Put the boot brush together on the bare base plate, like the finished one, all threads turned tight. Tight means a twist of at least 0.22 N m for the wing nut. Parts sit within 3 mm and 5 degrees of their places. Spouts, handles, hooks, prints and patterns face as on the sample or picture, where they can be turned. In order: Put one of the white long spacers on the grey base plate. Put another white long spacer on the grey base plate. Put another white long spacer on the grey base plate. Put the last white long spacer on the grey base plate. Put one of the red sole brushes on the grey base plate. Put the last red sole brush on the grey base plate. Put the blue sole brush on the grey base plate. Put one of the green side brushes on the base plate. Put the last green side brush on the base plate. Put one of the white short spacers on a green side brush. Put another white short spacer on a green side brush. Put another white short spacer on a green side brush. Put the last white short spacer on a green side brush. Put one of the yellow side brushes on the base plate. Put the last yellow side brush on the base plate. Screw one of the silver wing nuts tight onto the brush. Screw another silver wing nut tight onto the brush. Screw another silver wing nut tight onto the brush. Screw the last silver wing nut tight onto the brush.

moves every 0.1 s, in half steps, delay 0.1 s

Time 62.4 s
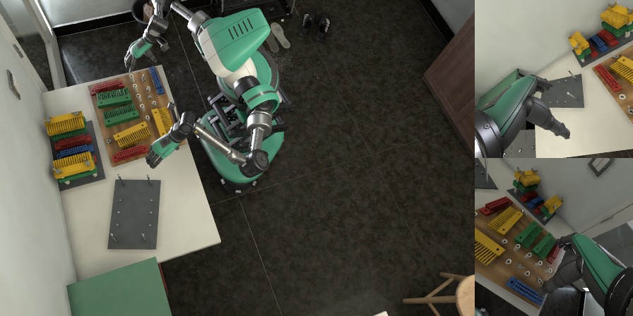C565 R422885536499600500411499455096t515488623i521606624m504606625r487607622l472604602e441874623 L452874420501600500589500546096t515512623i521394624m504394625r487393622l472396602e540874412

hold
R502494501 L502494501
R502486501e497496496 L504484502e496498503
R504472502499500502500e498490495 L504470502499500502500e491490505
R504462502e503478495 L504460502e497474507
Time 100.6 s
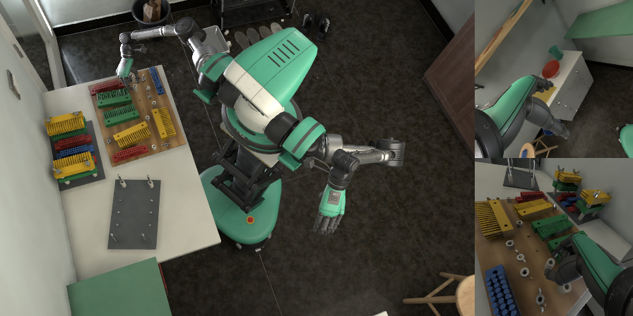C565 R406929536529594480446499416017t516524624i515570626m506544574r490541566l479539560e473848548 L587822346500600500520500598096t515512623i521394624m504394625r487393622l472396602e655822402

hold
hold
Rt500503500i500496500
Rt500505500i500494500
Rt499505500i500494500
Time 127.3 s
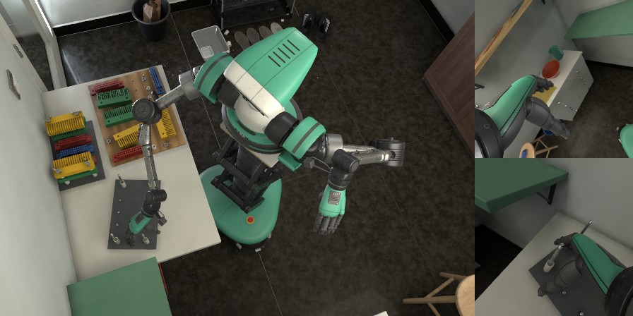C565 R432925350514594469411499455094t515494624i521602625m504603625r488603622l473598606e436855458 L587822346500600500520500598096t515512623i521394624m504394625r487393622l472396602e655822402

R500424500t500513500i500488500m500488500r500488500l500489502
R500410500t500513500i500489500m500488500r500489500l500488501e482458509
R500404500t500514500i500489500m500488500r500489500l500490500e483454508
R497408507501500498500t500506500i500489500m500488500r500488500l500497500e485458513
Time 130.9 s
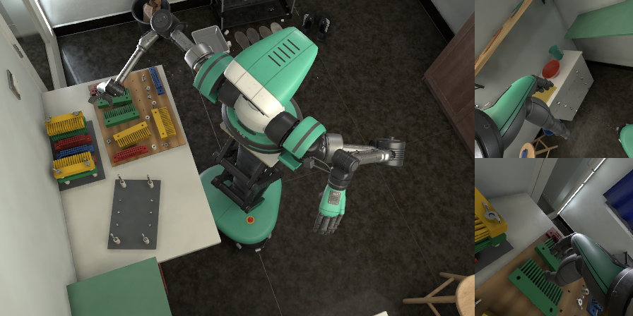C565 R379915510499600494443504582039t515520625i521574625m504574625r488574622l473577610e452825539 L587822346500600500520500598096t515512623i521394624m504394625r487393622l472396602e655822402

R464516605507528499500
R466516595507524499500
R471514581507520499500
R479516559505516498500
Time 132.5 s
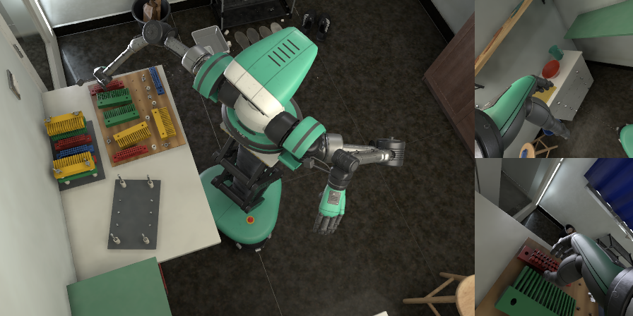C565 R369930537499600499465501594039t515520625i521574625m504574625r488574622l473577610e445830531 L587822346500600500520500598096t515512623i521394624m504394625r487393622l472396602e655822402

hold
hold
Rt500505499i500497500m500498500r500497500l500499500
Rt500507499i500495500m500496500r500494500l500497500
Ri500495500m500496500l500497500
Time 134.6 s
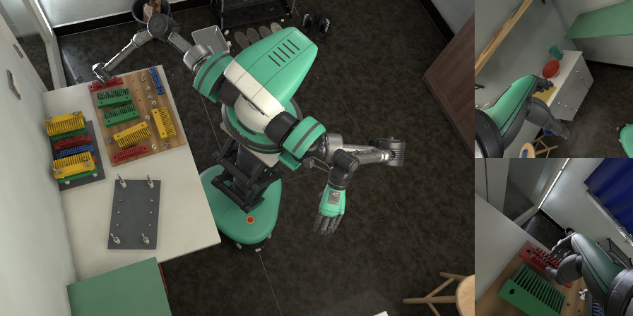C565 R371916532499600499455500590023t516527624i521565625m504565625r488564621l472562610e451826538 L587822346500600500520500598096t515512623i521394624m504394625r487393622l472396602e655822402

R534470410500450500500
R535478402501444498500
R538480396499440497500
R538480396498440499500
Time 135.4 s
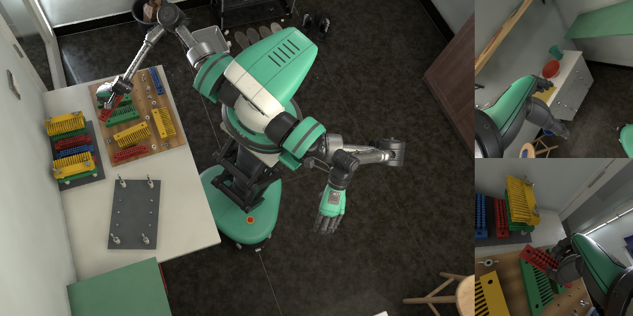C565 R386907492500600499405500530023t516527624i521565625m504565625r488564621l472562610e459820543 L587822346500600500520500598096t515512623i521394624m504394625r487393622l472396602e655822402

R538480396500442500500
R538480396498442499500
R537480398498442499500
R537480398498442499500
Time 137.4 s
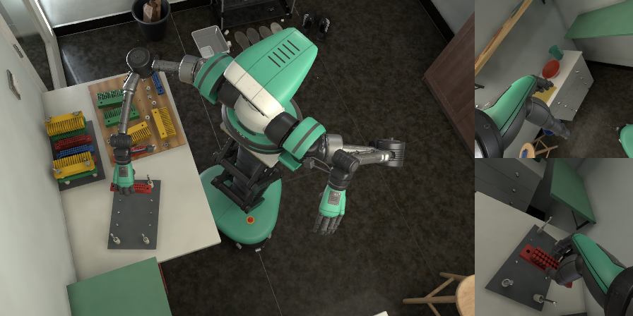C565 R421900395500600501504501400023t516527624i521565625m504565625r488564621l472562610e429841500 L587822346500600500520500598096t515512623i521394624m504394625r487393622l472396602e655823402

R501590498
R502586501498500499500
R499572502
R500556500
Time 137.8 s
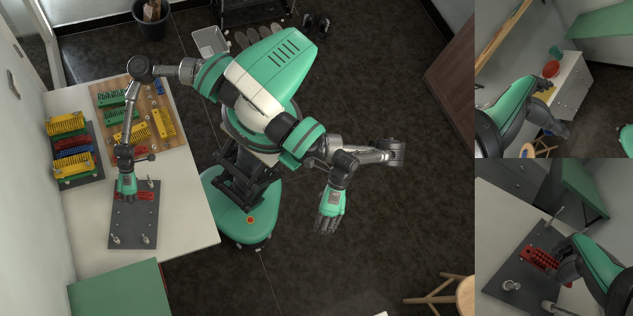C565 R421918394501600500504500400023t516527624i521565625m504565625r488564621l472562610e430847498 L587822346500600500520500598096t515512623i521394624m504394625r487393622l472396602e655823402

R500536500
R502520501
R499506502
hold
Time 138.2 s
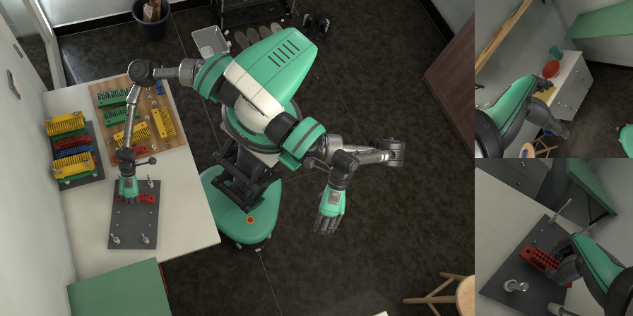C565 R421923394501600500504500400023t516527624i521565625m504565625r488564621l472562610e430849497 L587822346500600500520500598096t515512623i521394624m504394625r487393622l472396602e655823402

R500500500
hold
R500500500
R498504499500498500500
R496512500499496502500
R496516500
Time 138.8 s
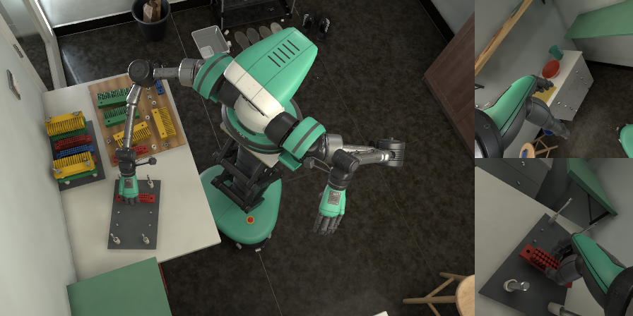C565 R420924394501600500505500400023t516527624i521565625m504565625r488564621l472562610e430849496 L587822346500600500520500598096t515512623i521394624m504394625r487393622l472396602e655823402

R498516499498498499500
R501514498
R500514500
hold
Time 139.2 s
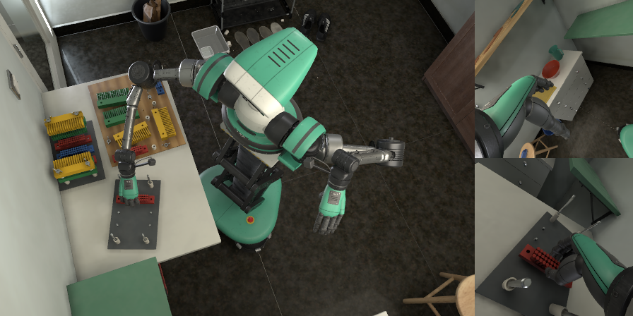C565 R420927394501600499506499400023t516527624i521565625m504565625r488564621l472562610e431851495 L587822346500600500520500598096t515512623i521394624m504394625r487393622l472396602e655823402

hold
R500500500
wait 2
R500502500
R500506500
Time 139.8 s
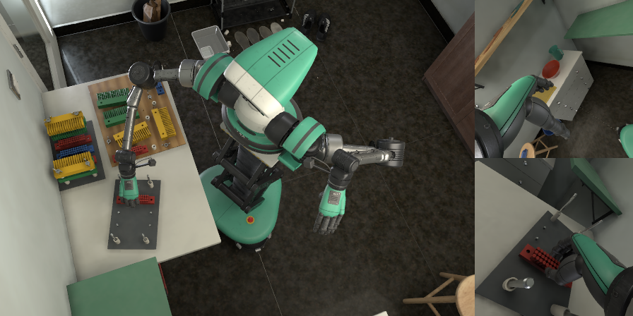C565 R420928394501600499506499400023t516527624i521565625m504565625r488564621l472562610e431851495 L587822346500600500520500598096t515512623i521394624m504394625r487393622l472396602e655823402

R500508500
R500508500
hold
hold
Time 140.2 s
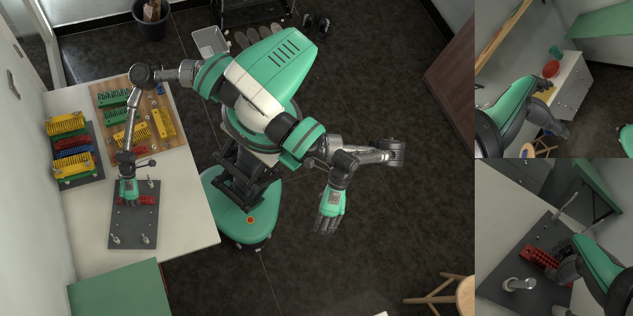C565 R420929394500600499506499400023t516527624i521565626m504565625r488564621l472562610e431852495 L587822346500600500520500598096t515512623i521394624m504394625r487393622l472396602e655823402

hold
Rt500514497i500491498m500495498r500499500
Rt500505499i500497499m500498499
R499504502t500499500i500501500m500501500r500501500l500501500
Rt500499500m500502500r500502500l500502500
Rt500499500i500502500m500502500r500503500l500503500
R500500500t500498500i500502500m500502500r500503500l500503500
Rt500495500i500506500m500506500r500506500l500507500
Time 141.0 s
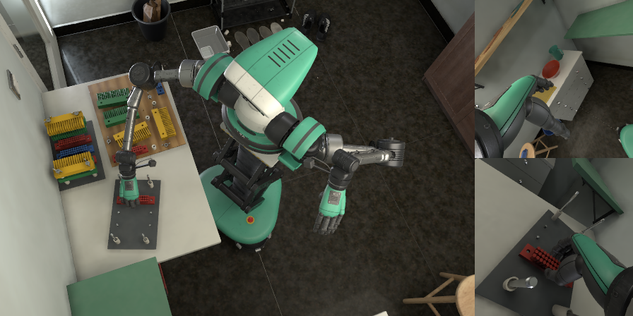C565 R420930394501600499506499400027t516525624i521568626m504567625r488567621l472565610e431852495 L587822346500600500520500598096t515512623i521394624m504394625r487393622l472396602e655823402

Rt500494500i500506500m500507500r500507500l500511500
Rt500496500m500505500
hold
R500496500e497492496
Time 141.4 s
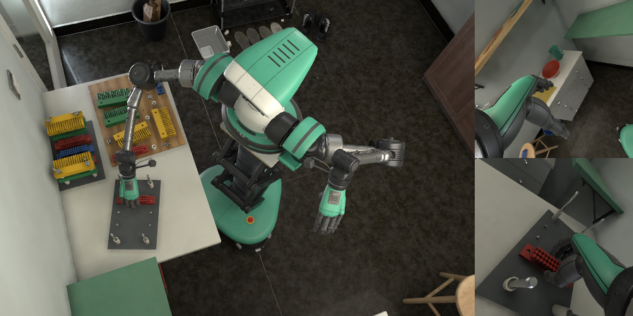C565 R420930394501600499506499400039t515520624i521574626m504574625r488574621l472575610e431852495 L587822346500600500520500598096t515512623i521394624m504394625r487393622l472396602e655823402

R500482500
R500460500
R499436502
R500418504
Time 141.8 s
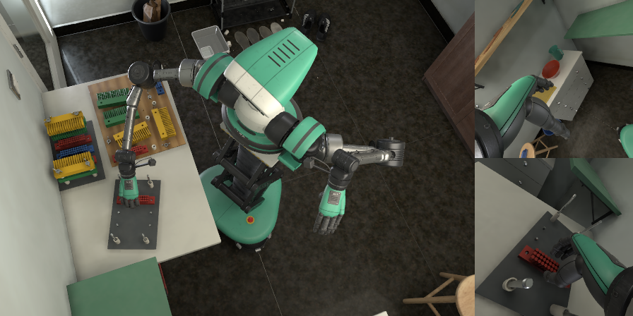C565 R420924394500600499506499400039t515519624i521574626m504574625r488574621l472576610e430848497 L587822346500600500520500598096t515512623i521394624m504394625r487393622l472396602e655822402

R497412521500496500500
R493418539502494501500
R485436566502490501500
R482456589501486498500
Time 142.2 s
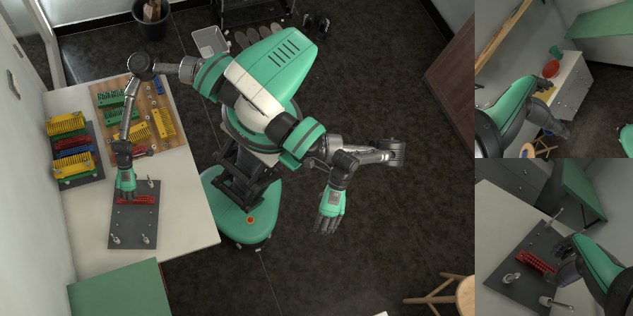C565 R419908400499600500509500400039t515519624i521574626m504574625r488574621l472576610e431841506 L587822346500600500520500598096t515512623i521394624m504394625r487393622l472396602e655822402

R479474605501482498500
R476486612500482500500
R475492614500482500500
R475494614500482500500
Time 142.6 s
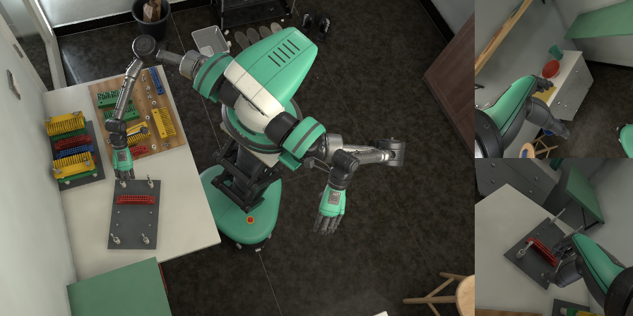C565 R415902421499600499521500402039t515519624i521574626m504574625r488574621l472576610e437834522 L587822346500600500520500598096t515512623i521394624m504394625r487393622l472396602e655822402

R477498611503482499500
R478508607503482499500
R480532590502486501500
R484556567500490500500
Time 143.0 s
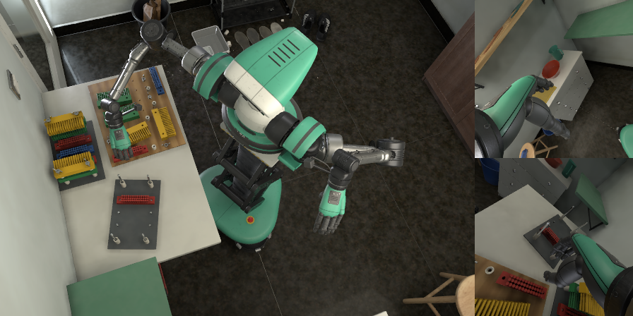C565 R411903443499600500533500406039t515519624i521574626m504574625r488574621l472576610e444827531 L587822346500600500520500598096t515512623i521394624m504394625r487393622l472396602e655822402

R490574540
R496582518
R500570504502498501500
R499550502
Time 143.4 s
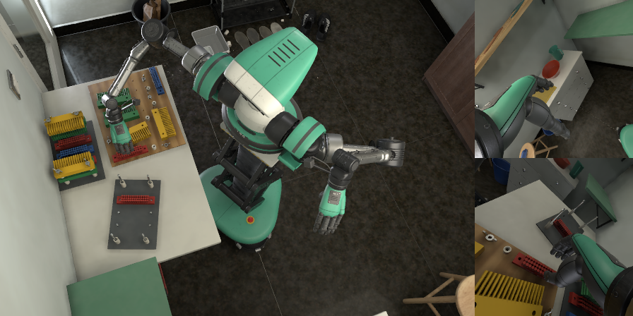C565 R409918451500600500536500407039t515519624i521574626m504574625r488574621l472576610e442830528 L587822346500600500520500598096t515512623i521394624m504394625r487393622l472396602e655822402

R500526500
R500510500
hold
hold
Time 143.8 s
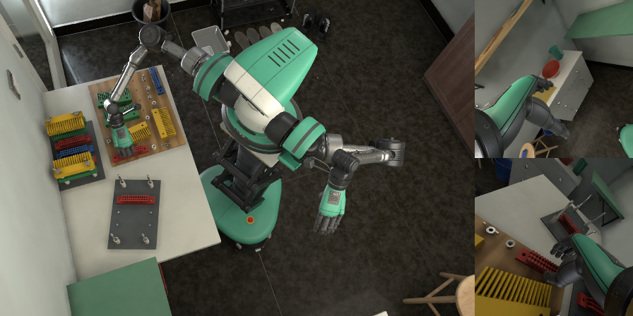C565 R409923451499600500537500407039t515519624i521574626m504574625r488574621l472576610e441832527 L587822346500600500520500598096t515512623i521394624m504394625r487393622l472396602e655822402

R502510501
R502522501
R502528501
R500528500
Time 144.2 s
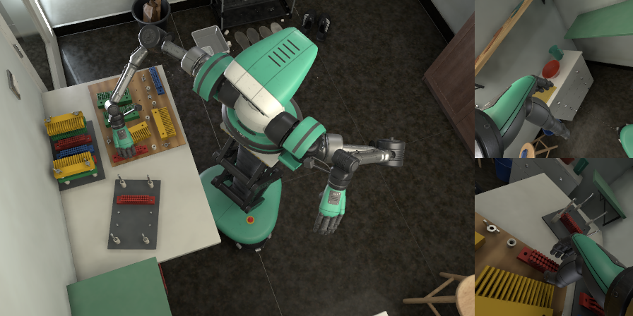C565 R409926451499600500537500407039t515519624i521574626m504574625r488574621l472576610e441833526 L587822346500600500520500598096t515512623i521394624m504394625r487393622l472396602e655822402

R500524500
R500520500
hold
hold
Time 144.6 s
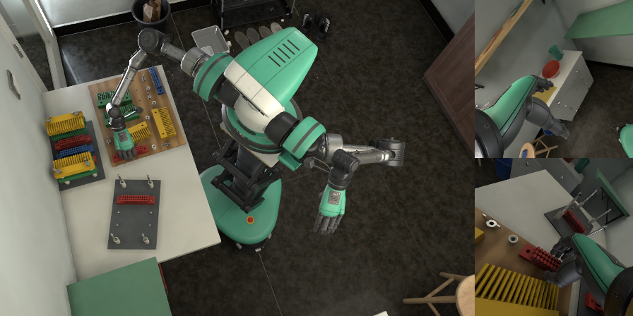C565 R409931451499600500537500407039t515519624i521574626m504574625r488574621l472576610e440835525 L587822346500600500520500598096t515512623i521394624m504394625r487393622l472396602e655822402

hold
Rt500504500i500497500m500497500r500498500l500499500
R500500500t500506500i500494500m500495500r500496500l500497500
Rm500495500r500496500
Rt499505500i500494500m500495500r500496500l500496500
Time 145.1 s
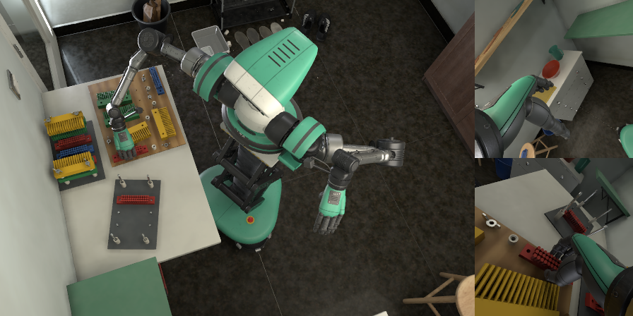C565 R409931451499600500537500407030t516524624i521569626m504569625r488571621l472574610e440835525 L587822346500600500520500598096t515512623i521394624m504394625r487393622l472396602e655822402

Rt499504500i500494500m500495500r500496500l500496500
Rt500504500i500494500m500495500r500496500l500496500
Rt500501500i500498500m500499500r500495500l500494500
Rt501510497i500496498m500499499r500493500l500493500
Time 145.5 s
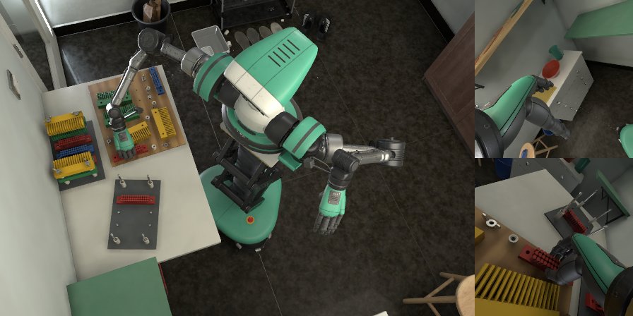C565 R409931451499600500537500407025t515525625i521565626m504566626r488566621l472568610e440835525 L587822346500600500520500598096t515512623i521394624m504394625r487393622l472396602e655822402

Rt502518495i500492497m500497498r500495500
Rt502522493i500490496m500496498r500498499
R500496500i499489497r500497499
R500482500t500520494i499488497m500495499l500499500
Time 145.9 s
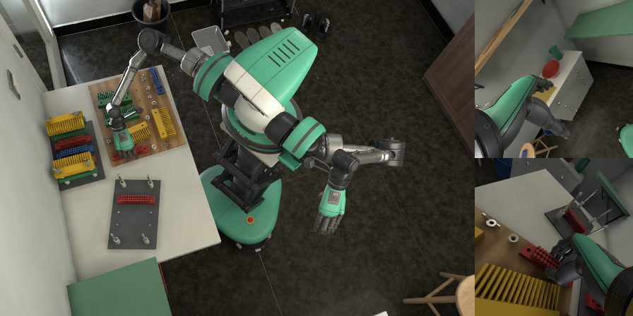C565 R409931451499600500537500407023t516528624i521566625m504566625r487564622l472563610e440835525 L587822346500600500520500598096t515512623i521394624m504394625r487393622l472396602e655822402

R500462500r501498499
R500438500501502498500r501497499
R500420500t499519494
R498410499
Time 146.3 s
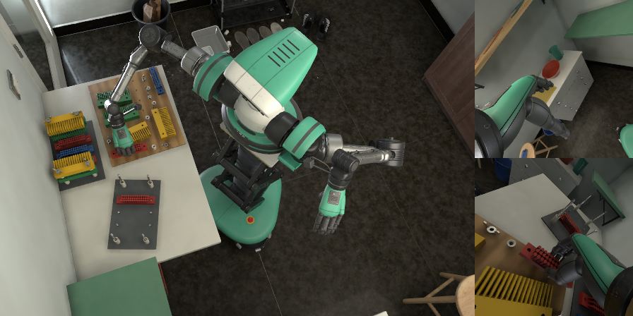C565 R409919451500600500536501407023t516528624i521566626m504565625r488564621l472562610e442830528 L587822346500600500520500598096t515512623i521394624m504394625r487393622l472396602e655822402

R501408498
R502406492e518482522
R501410483e511492514
R504422460498504499500
